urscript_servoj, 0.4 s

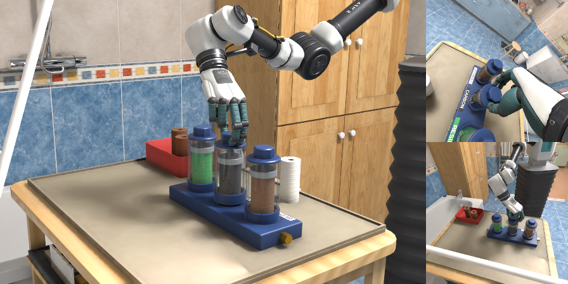R joints 37 32 73 60 -93 -56, 540 -389 991, 0 -1 -100, 60 80 -1, 43, tips 15 18 124, 24 75 126, 6 75 125, -10 41 66, -21 39 60. Torso joints 447. Base. Camera 1429 112 1244, -83 -50 -25, -52 85 0
servoj([0.6427, 0.5656, 1.2668, 1.0391, -1.6174, -0.9842])
rq_move(142)
set_thumb([0.015, 0.018, 0.124])
set_index([0.024, 0.075, 0.126])
set_middle([0.006, 0.075, 0.125])
set_ring([-0.010, 0.041, 0.066])
set_little([-0.021, 0.039, 0.060])
set_torso([0.447])
set_base([0.000, 0.000, 0.0000])

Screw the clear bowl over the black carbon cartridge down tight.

servoj([0.9338, 0.4790, 0.8119, 0.9444, -1.8583, -1.5930])
rq_move(172)
set_thumb([0.016, 0.030, 0.122])
set_index([0.023, 0.066, 0.124])
set_middle([0.006, 0.067, 0.124])
set_ring([-0.010, 0.041, 0.065])
set_little([-0.021, 0.039, 0.059])
